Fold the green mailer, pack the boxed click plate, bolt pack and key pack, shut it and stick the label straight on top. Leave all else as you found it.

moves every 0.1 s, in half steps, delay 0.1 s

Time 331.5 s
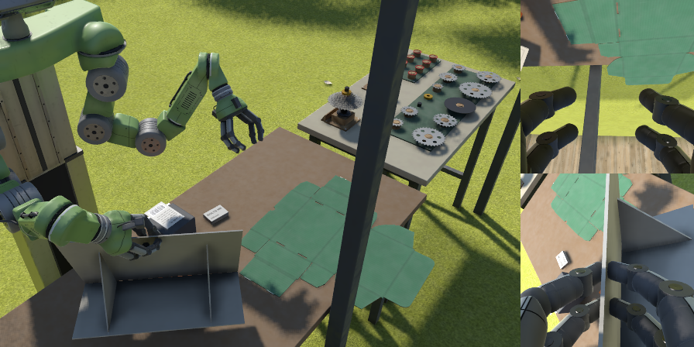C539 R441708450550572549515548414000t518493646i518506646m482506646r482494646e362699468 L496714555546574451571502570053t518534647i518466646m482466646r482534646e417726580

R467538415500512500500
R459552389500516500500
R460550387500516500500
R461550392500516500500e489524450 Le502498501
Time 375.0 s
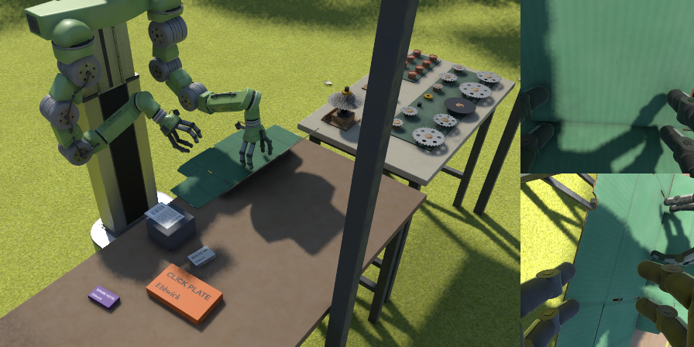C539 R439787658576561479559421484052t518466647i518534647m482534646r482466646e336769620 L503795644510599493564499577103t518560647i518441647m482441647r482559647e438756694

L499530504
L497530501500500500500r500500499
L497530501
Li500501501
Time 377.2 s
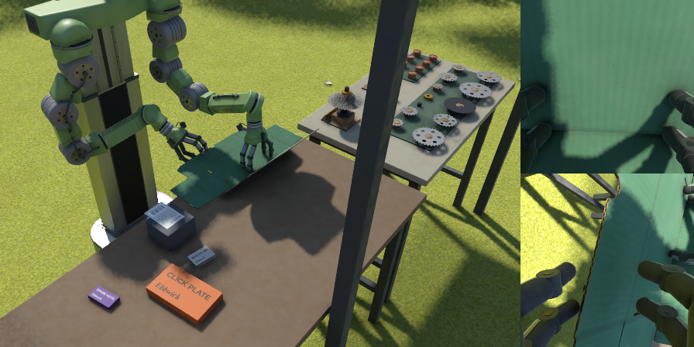C539 R446799652575562477559421482052t518466647i518534647m482534646r482466646e335771624 L503798644508599493565500576106t518561647i518439646m482440647r482560646e440756693

R518448485501498503500
R515440486501494504500
R520438479502492507500
R526440473501490509500
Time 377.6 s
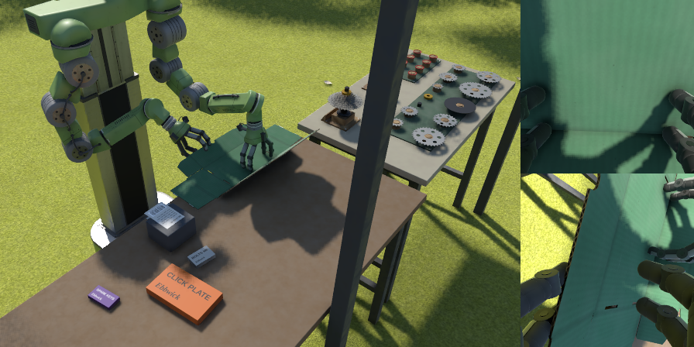C539 R449788649574564481562423483054t518465647i518534647m482534646r482458647e337770628 L504798644508599493565500576106t519561647i518439647m482440647r482560646e440756693

R532444469502492511500t500503499i500497500m500497500r500506499
R539454465502494513500t500508498i500489498m500489498r500515498 Lt499499500
R548470459501496515500t500512497i500482496m500482496r500524496 Li500504501
R553484457502498518500t500498500i500503500m500503500r500510499
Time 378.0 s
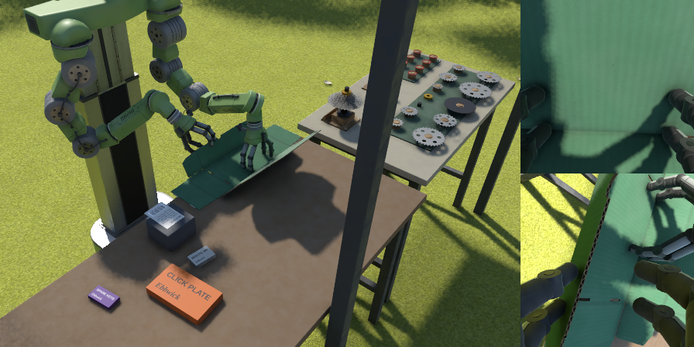C539 R455780643570569485568428485042t518470646i518528646m482528646r482455647e343769632 L504798644508599493564500577106t519560647i518439647m482440647r482560646e440756693

R555496457502498518500r500510500
R554508459502498518500t500492502i500512502r500508500
R546516463501500515500r500511500
R538518469502500513500r500512499
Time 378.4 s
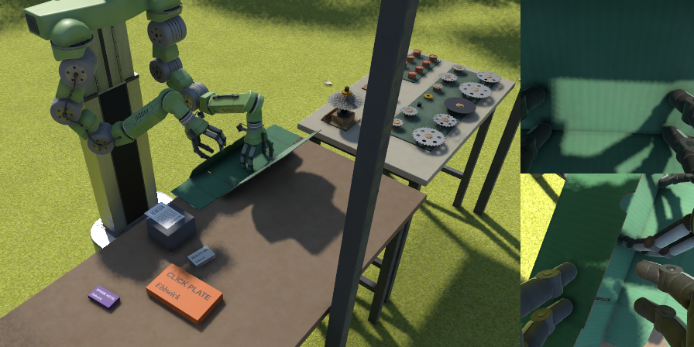C539 R466780634561579488577438483052t518466647i518533646m482533646r482461647e360767636 L504798644508599493564500577106t519561646i518439646m482440647r482560646e440756693

R525516481501500509500r500511499 Li500505502
Rr500509499
R499504502498498499500 Lt499499501
R493498508499498496500
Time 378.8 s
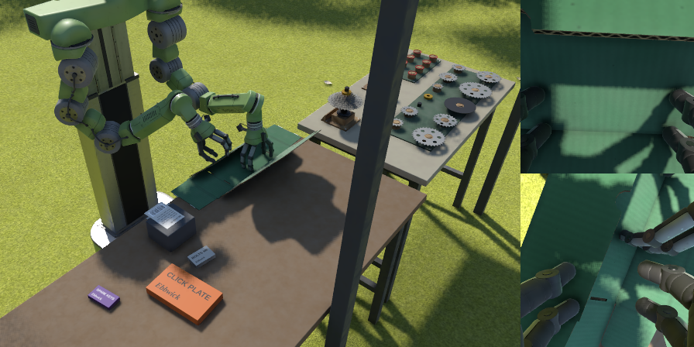C539 R468782632557581488579441483052t518466647i518534646m482534646r482466646e365766636 L504798644508599493564500577106t519561646i518439646m482440647r482560646e440756693

R478492520498496493500
R461486535498492489500r500505499
R449490546497488490500r500502500
R444500547499484496500r500498501 Li500506502
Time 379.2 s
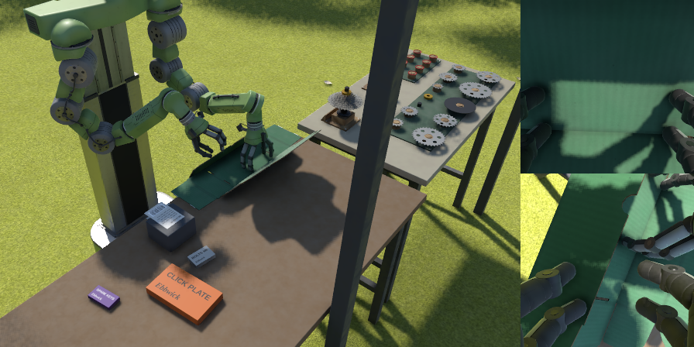C539 R462779637563577489576436487052t518466647i518534646m482534646r482473645e358767636 L504798644508599493564500577106t519561647i518439646m482440647r482560646e440756693

R441512543501478503500r500497501
R434516539502476507500r500496501
R440488528502496501500r500496500
R452444511503528491500m500501501r500496500
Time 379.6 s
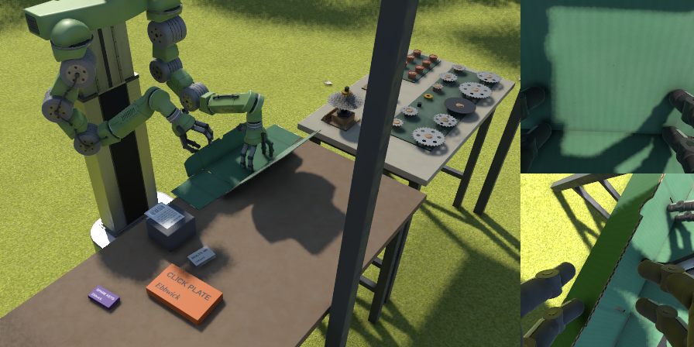C539 R449780646563578498578437497052t518466647i518534646m482534646r482469647e345767634 L504798644508599493564500577106t519561647i518439646m482440647r482560646e440756693

R462414500504550482500i500501500r500496500
R465404497503556478500
R467402497504558476500
R467402497505558479500
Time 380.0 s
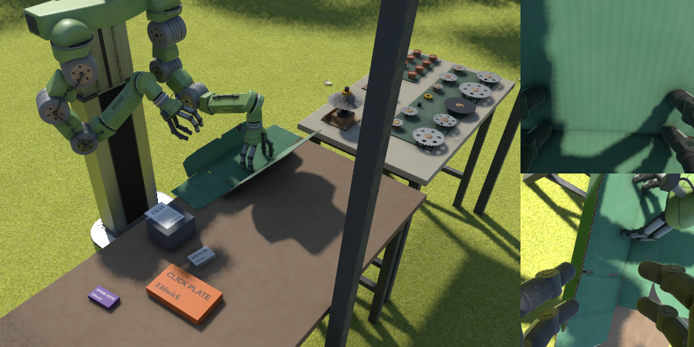C539 R441762645569569478563428472053t518466647i518535646m482535647r482466647e342764630 L504798644508599493564500577106t519561647i518439646m482440647r482560646e440756693

R467428497511552485500
R466468495520544490500t500499500m500501500
R462526494535528501500 Li500506502
R458578492549514510500
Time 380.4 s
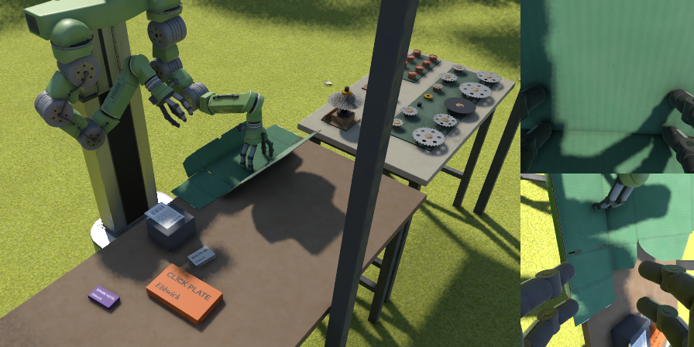C539 R433750644565566463542427446053t518465647i518535646m482535647r482465647e348760632 L504798644508599493564500577106t519561647i518439646m482440647r482560646e440756693

R457608490558506515500 Lt498499500
R455616491560502516500i500501500r500499500
R454616493560502516500 Li500507502
R456614493560502516500
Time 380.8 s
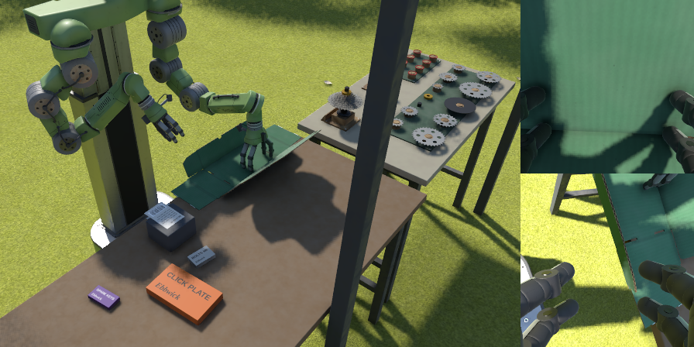C539 R423772643557582491546460421054t518465647i518535646m482535647r482465647e329759625 L504798644508599493564501577106t518561646i518439646m482440647r482560646e440756693

R470578496543502510500
R488534498520500503500 Lt500497501
hold
hold
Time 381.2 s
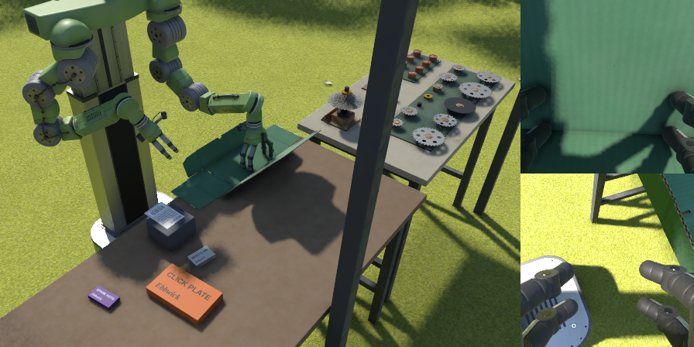C539 R417786643552585511546483413055t518465647i518535646m482535647r482464647e312757635 L504798644508599492564501577107t517561646i518439646m482440647r482560646e440756693

Lt501497501
hold
R508508494501502498500t500499500i500501500m500501500r500499500
R520528479504502493500
R530548468506504489500t500498500i500502500m500502500
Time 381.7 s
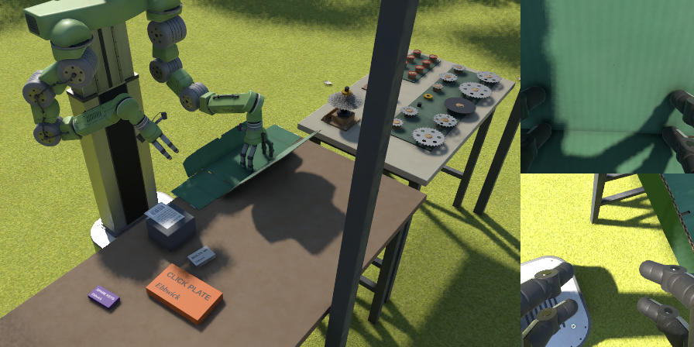C539 R418786643553584511546483413055t518465647i518536646m482536647r482464647e312757635 L504798644508599492564501577107t518561646i518439646m482440647r482560646e440756693

R536558468507506485500i500501500r500499500 Lt500496502i500507503
R541554474508502488500
R548526476512494496500e558540528 Le489512507
R553498474512486502500m500499500
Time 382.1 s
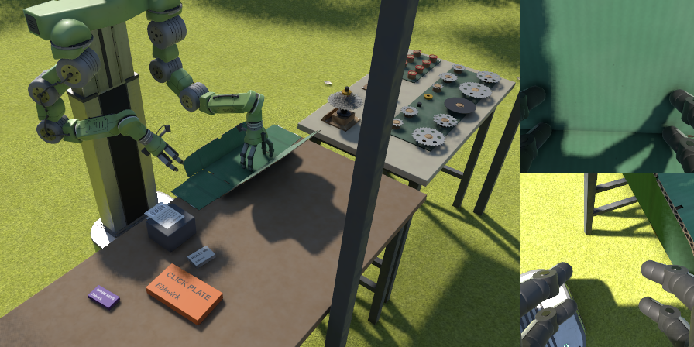C539 R424796637560579514543484411058t518463647i518537646m482537647r482464646e313761644 L504798644508599492564501577106t518561647i518439647m482440647r482560646e440756693

R551482469507478504500
R544478464503476505500t500501500 Lt500496500
R537476460496474505500i500499500r500501500
R534476461495472503500t500503500i500498500m500497500r500503500
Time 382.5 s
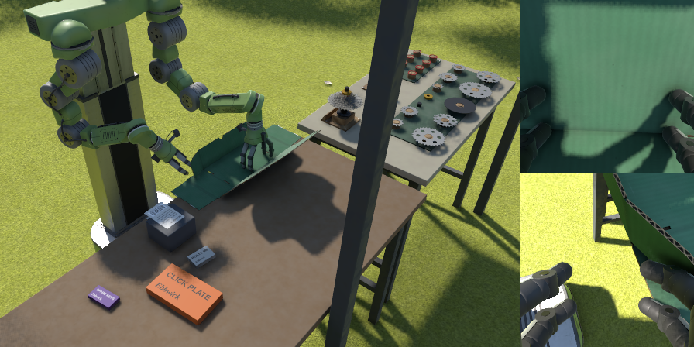C539 R435794630555579528556490418056t518463647i518536646m482536647r482463646e336768643 L504798644508599492564501577106t518561647i518439647m482440647r482560646e440756693

R541482478499470497500t500504500i500495500m500494499r500506500 Li500508501
R547488497502468494500t500508498i500489498m500488497r500512498
R550494515505468491500t500513497i500482496m500481496r500518496
R547500529506468489500t500511498i500485497m500485497
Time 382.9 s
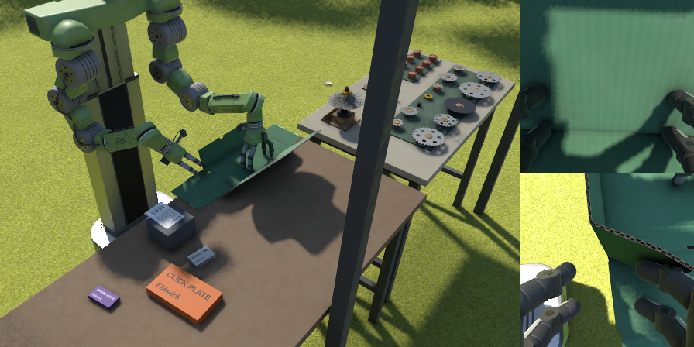C539 R441790627550578537571488430046t518468646i518530646m482531646r482469646e347768638 L504798644508599492564501577106t518561646i518439646m482440647r482560646e440756693

R545504543506472489500t500498502i500506502m500505502r500495502
R540506550503476491500t500495502i500511504m500509503r500491503
R540502550502482494500t501494503i500514504
R533500534501490498500t501497502i500510502m500504501r500496501 Lt501495501
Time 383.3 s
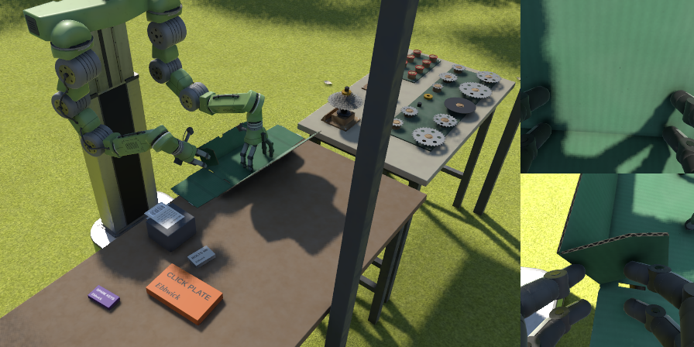C539 R449790634546573550583484446037t518472646i518525646m482525646r482474646e355769634 L504798644508599492565501576101t518562646i518445646m482440647r482560646e440756693

R503498497501504503500 Li500497502
R474498464501514504500t501501500i500505500m500502500r500498500 Li500493502
R455498445503518505500i500501500 Li500491502
R456498437500516506500t500499499m500503500r500498500 Lt501496501i500490501
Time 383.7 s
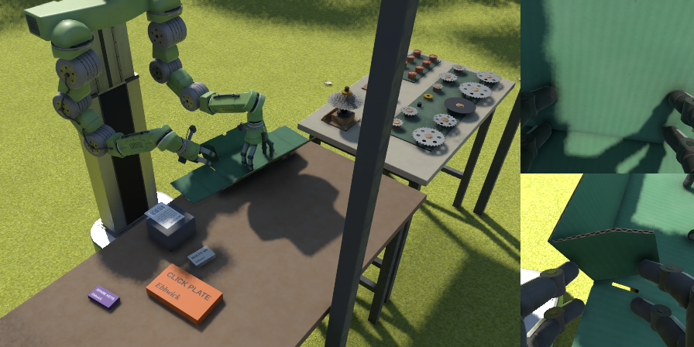C539 R449789633546573550583485446050t519469647i518535647m482529647r482470647e355768634 L504798645507599492566501576096t518560647i518448647m482440647r482560646e440756693

R477496425494512504500i500498499r500498500 Li500489500
R506496413485506501500t500497500i500500499m500504500r500496500 Lt501498501i500488500
R538498401477498499500 Li500486500
R559500393477494494500t500497500i500502500m500504500r500496500 Li500484499
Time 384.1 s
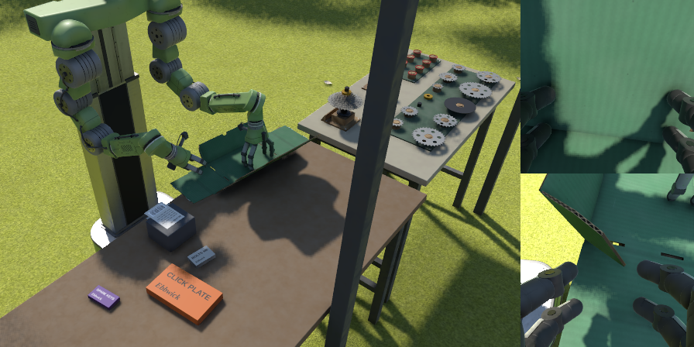C539 R445788619548576544580484441050t519467647i518533647m482532647r482468647e356767633 L504798645507599492566502575096t518559647i518447647m482440647r482560646e440756693

R571500391489492484500 Lt501499500i500483498
R575502390498492474500t500497500i500503500m500504500r500497500 Li500482497
R577502391504492470500 Lt501501500i500480497
R578502393504490470500t500497500i500504500m500504500r500496500 Li500482497
